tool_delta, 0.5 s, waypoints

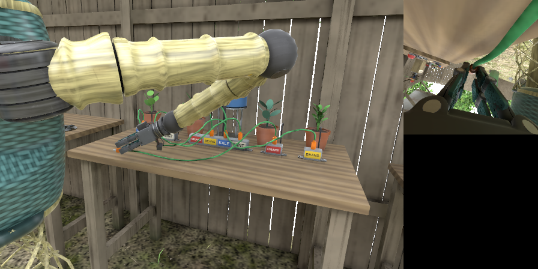R -304 320 1018, -88 46 9, -8 4 -100, 17. Camera 377, 1 25 97, 100 -3 0

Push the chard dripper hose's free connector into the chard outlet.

R399465413506539459483
